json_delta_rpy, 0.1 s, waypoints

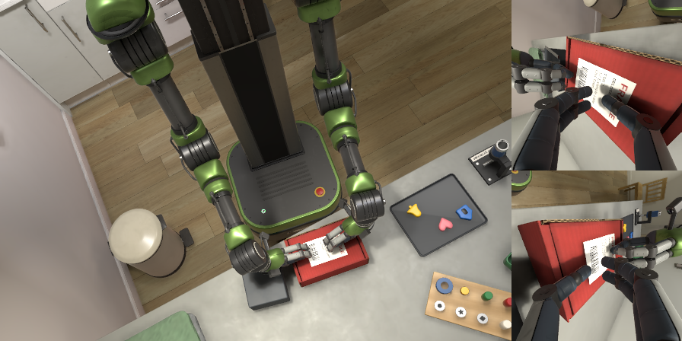R 555 -17 925, -3 81 -59, -2 59 81, 14, tips 0 -16 146, 12 15 147, -12 15 146. L 553 77 919, 12 -69 -71, -12 70 -70, 14, tips 0 16 146, 12 -15 147, -12 -15 146. Base. Camera 905 1 2394, -41 -5 -91, 28 94 -17

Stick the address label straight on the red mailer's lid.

{"right": {"position": {"x": 0.7, "y": 1.8, "z": 0.1}, "rotation": {"roll": 0.2, "pitch": 0.2, "yaw": 0.0}, "thumb": {"thumb_x": 0.0, "thumb_y": 0.8, "thumb_z": 0.6}, "index": {"index_x": 0.0, "index_y": 0.1, "index_z": 0.0}, "middle": {"middle_x": 0.0, "middle_y": 0.4, "middle_z": -0.1}}, "left": {"position": {"x": -2.0, "y": 0.7, "z": -5.9}, "rotation": {"roll": 0.0, "pitch": 0.2, "yaw": 0.7}, "grip": 0.27, "thumb": {"thumb_x": 0.0, "thumb_y": 19.4, "thumb_z": 4.2}, "index": {"index_x": 0.0, "index_y": -0.3, "index_z": -0.5}, "middle": {"middle_x": 0.0, "middle_y": -0.4, "middle_z": 0.1}}, "base": {"forward": -0.1, "left": -0.3, "turn_left": 0.0}}
